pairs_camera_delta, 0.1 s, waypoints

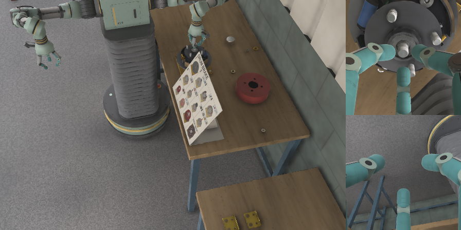R -644 -272 1775, 0 61 79, 59 -64 49, 50, tips 0 -33 147, 29 16 147, -29 17 147. L 135 -422 2007, 1 61 79, -30 75 -58, 24, tips 0 20 147, 17 -10 147, -18 -10 147. Base. Camera 1518, 0 -61 -80

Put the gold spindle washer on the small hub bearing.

R: position x=+0 y=+1 z=+0 rotation rx=-0.1 ry=+0.6 rz=+0.0 grip=+1 thumb thumb_x=+0 thumb_y=-1 thumb_z=+0 index index_x=+0 index_y=+0 index_z=+0 middle middle_x=+1 middle_y=+0 middle_z=+0 | L: position x=+0 y=-2 z=-2 rotation rx=-0.2 ry=+0.2 rz=-0.1 thumb thumb_x=+0 thumb_y=+0 thumb_z=+0 index index_x=+0 index_y=+0 index_z=+1 middle middle_x=+0 middle_y=+0 middle_z=+0 | base forward=-1 left=+0 turn_left=+0.0
